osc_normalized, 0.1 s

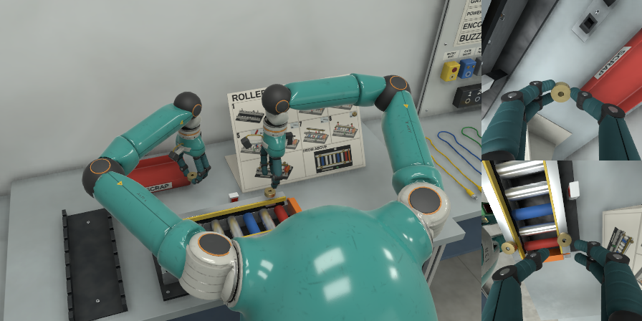R 392 -14 167, -1 1 -100, 99 -11 -1, 38, tips 0 -28 145, 12 27 147, -12 27 147. L 543 170 98, 2 1 -100, 80 61 2, 21, tips 0 20 145, 12 -18 146, -12 -18 146. Base. Camera -526 367 1003, 75 -24 -62, -30 -95 0

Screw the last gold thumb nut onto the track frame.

[0.001, 0.002, -0.006, 0.001, 0.000, 0.269, 0.39, 0.000, 0.000, 0.000, 0.000, 0.000, 0.000, 0.000, 0.000, 0.000, -0.146, 0.090, 0.051, -0.007, 0.000, 0.278, 0.90, 0.000, 0.000, 0.000, 0.000, 0.000, 0.000, 0.000, 0.000, 0.000, 0.000, 0.000, 0.000]
